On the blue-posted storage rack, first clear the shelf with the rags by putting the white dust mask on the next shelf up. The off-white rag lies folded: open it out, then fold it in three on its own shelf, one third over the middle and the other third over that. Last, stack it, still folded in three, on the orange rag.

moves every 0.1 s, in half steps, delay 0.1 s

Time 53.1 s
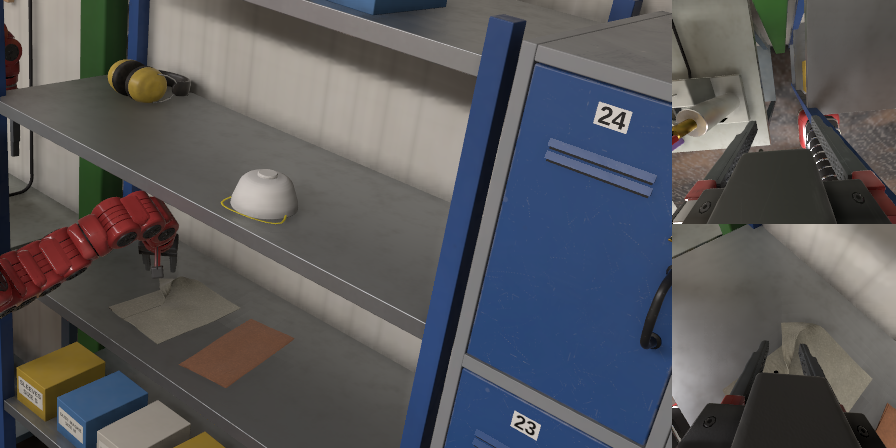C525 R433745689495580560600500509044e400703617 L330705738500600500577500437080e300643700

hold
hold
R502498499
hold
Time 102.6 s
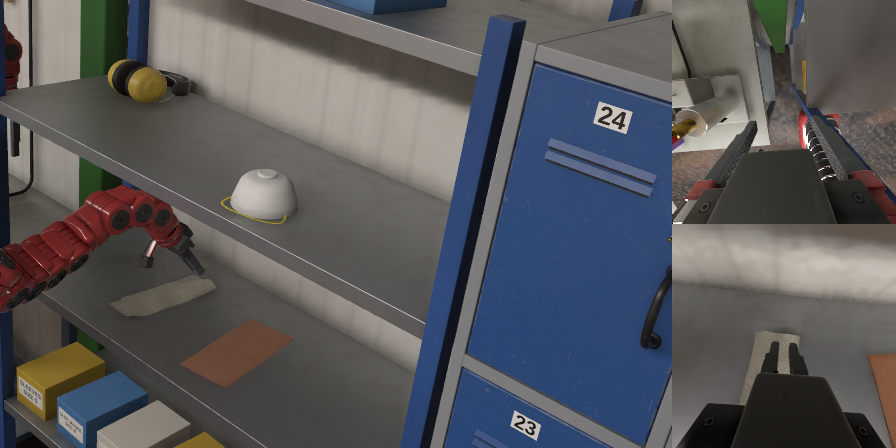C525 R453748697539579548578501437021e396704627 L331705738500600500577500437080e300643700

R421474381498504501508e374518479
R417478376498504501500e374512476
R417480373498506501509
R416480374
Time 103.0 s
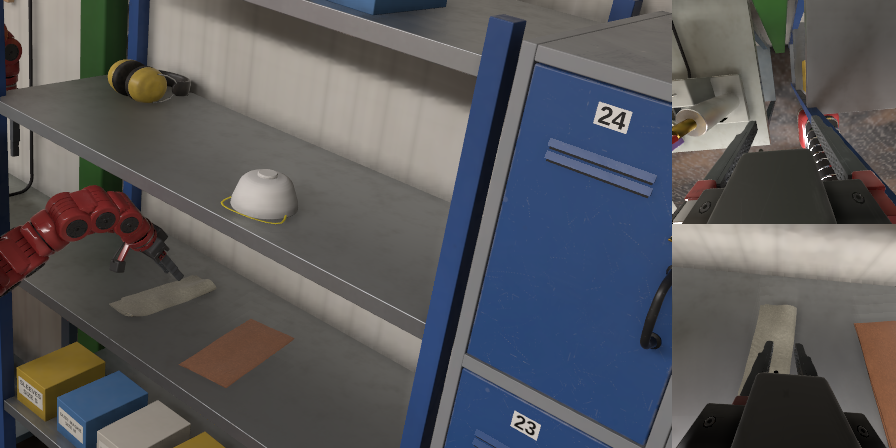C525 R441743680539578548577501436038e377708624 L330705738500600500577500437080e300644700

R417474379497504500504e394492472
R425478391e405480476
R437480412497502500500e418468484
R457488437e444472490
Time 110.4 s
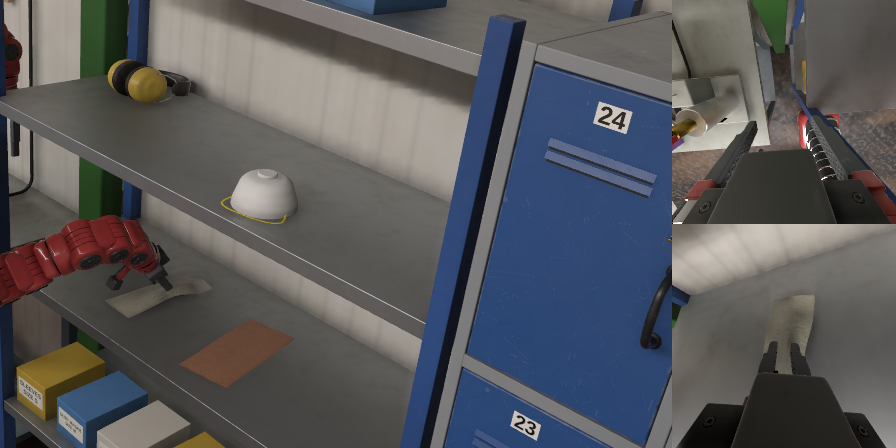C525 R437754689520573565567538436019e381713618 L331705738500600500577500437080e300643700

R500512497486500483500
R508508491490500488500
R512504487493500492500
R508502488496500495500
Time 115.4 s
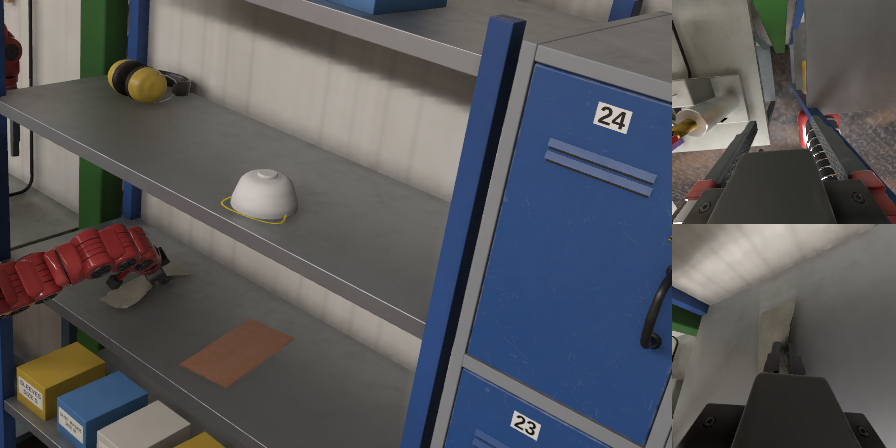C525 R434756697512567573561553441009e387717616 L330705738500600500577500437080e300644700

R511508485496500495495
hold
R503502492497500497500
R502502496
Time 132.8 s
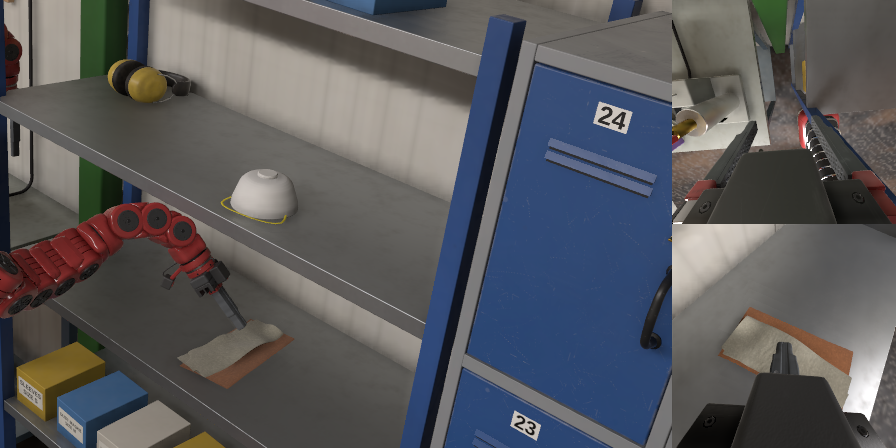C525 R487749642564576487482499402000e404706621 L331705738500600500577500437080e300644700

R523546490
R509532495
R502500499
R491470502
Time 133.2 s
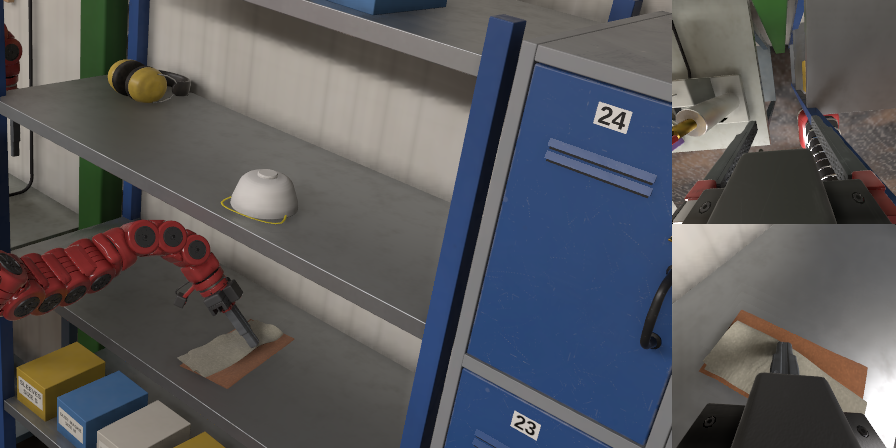C525 R493757641563576488483499402000e410708618 L331705738500600500577500437080e300644700

R468458512
R439462521e447490524
R413476530
R401494532
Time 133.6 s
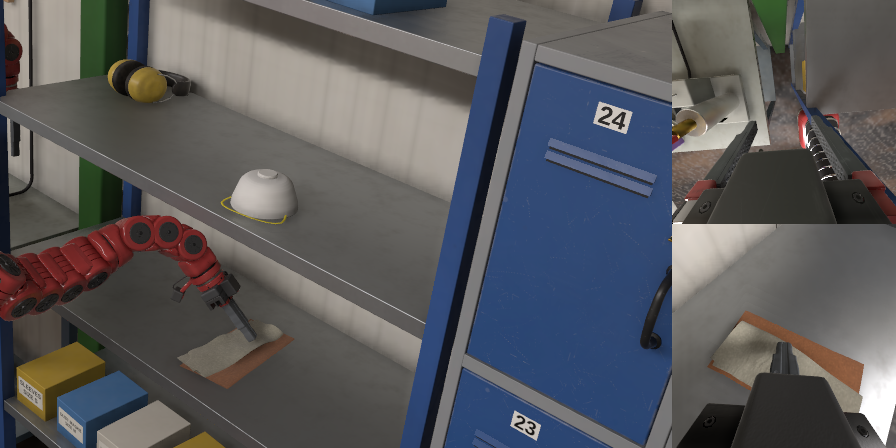C525 R490753642564576490483501401000e407707619 L331705738500600500577500437080e300644700

R417510526
R442528518
R467540510
R484540503500500500500
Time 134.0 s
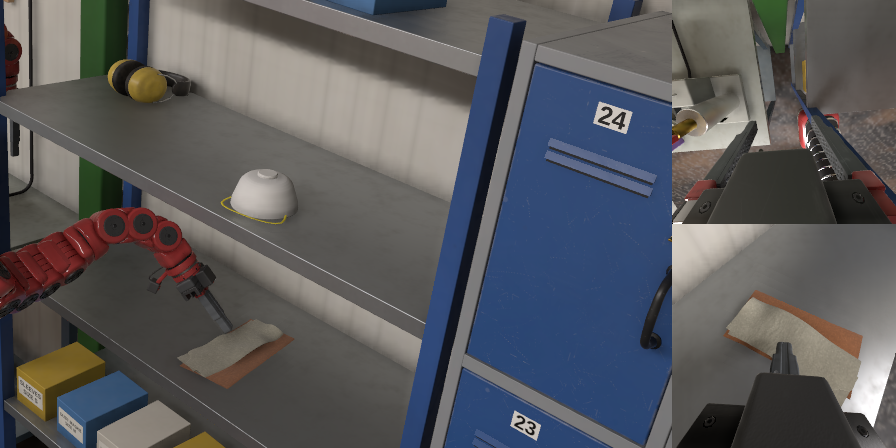C525 R477753647564576490483500401000e395709623 L330705738500600500577500437080e300644700

R493528501
hold
hold
hold
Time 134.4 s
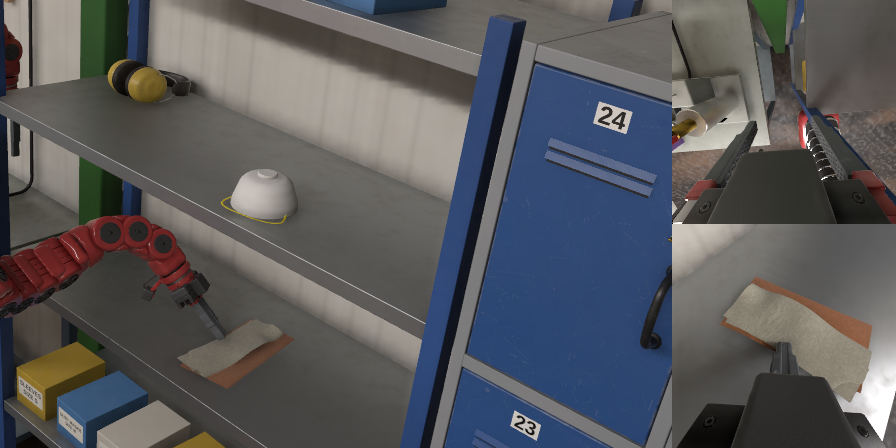C525 R475759648564576489483500401000e393712623 L331705738500600500577500437080e300644700

hold
R497478497
R490456498500498500510
R469434498500494500500
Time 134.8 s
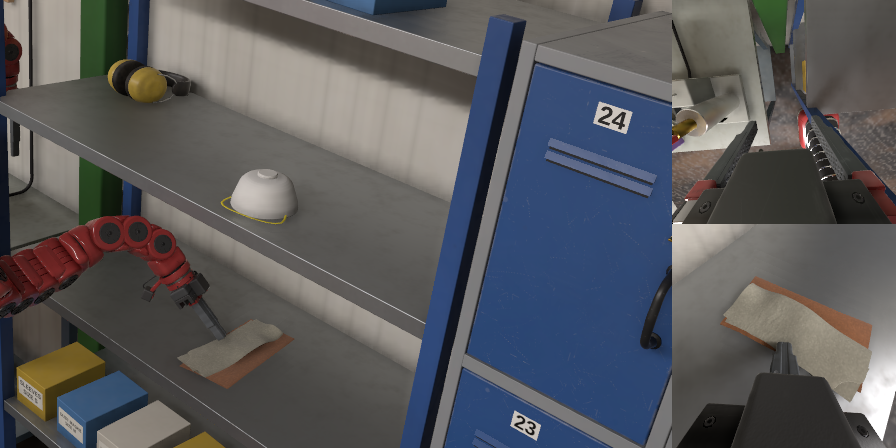C525 R475758647564576489483500401000e393712623 L331705738500600500577500437080e300644700

R445424497500486503527
R414428495500476503500
R390438492500470506530
R372450486498466507500
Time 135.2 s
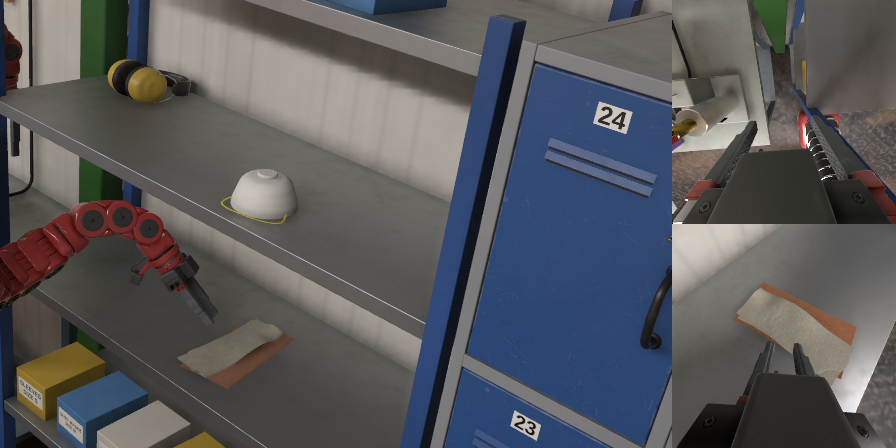C525 R467747648564577495491501400034e386709625 L331705738500600500577500437080e300644700

R367452483498464507520e367480498
R364456483498462507500e371478494
R366456486498462507511
R382460488497466505500
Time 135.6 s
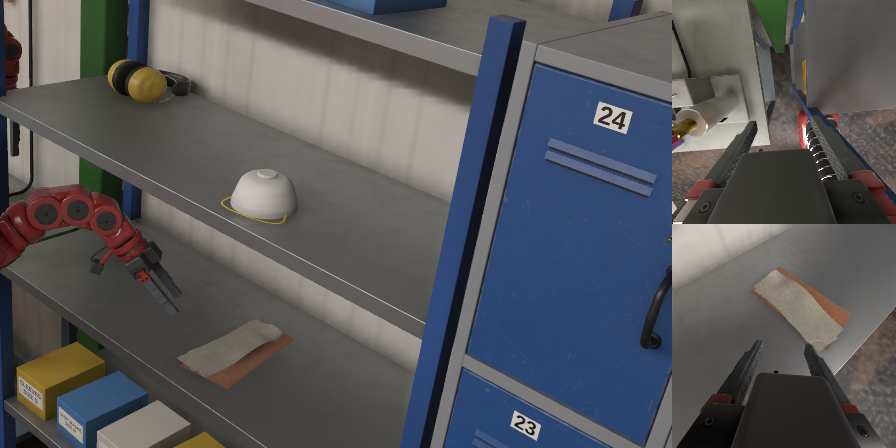C525 R448740646561579507510501401068e365705625 L330705738500600500577500437080e300644700

R404470490497474505500
R437480491
R466488495498492501500
R486494496498496501500
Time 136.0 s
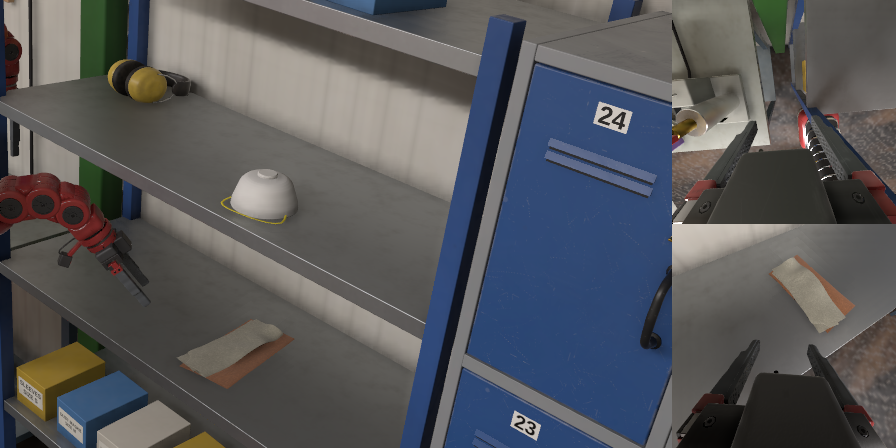C525 R434736645558580515524501403070e351701623 L330705738500600500577500437080e300644700

hold
hold
hold
hold
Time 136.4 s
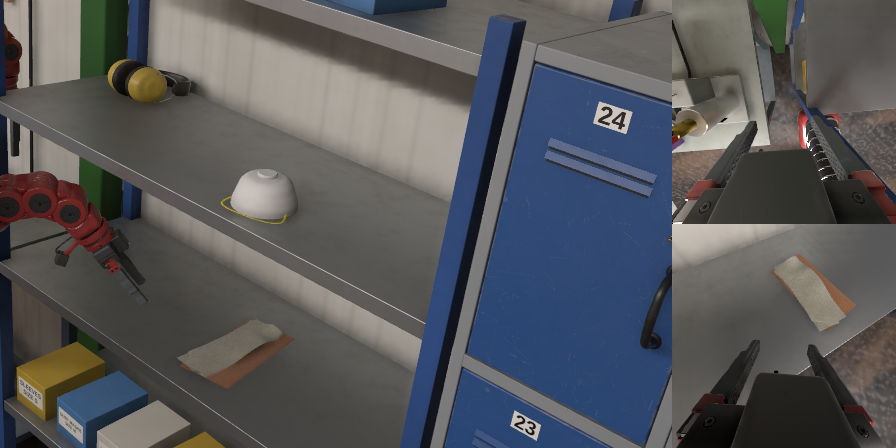C525 R433735645557581515525500403070e350701623 L330705738500600500577500437080e300644700

hold
hold
hold
hold
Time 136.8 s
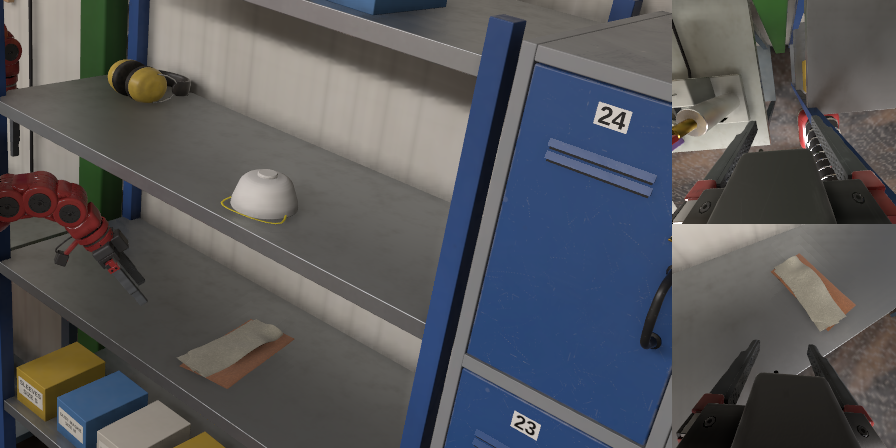C525 R432735645557581515525500403070e350701623 L330705738500600500577500437080e300644700

hold
hold
hold
hold
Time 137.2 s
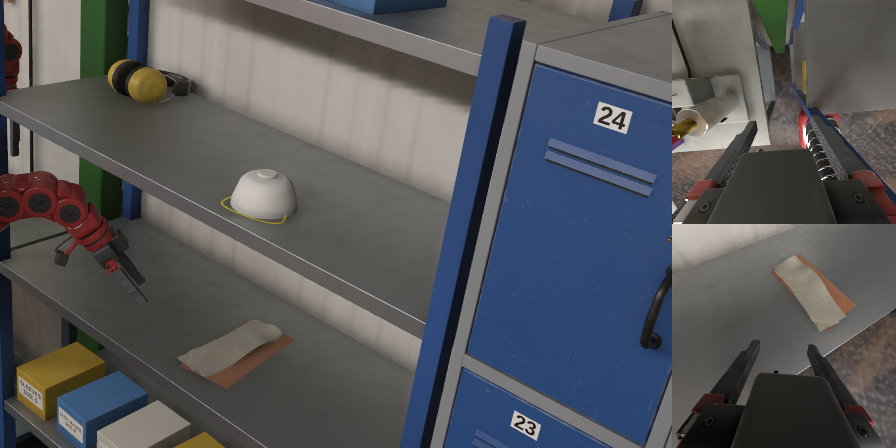C525 R432735645557581515525500403070e350701623 L330705738500600500577500437080e300644700

done
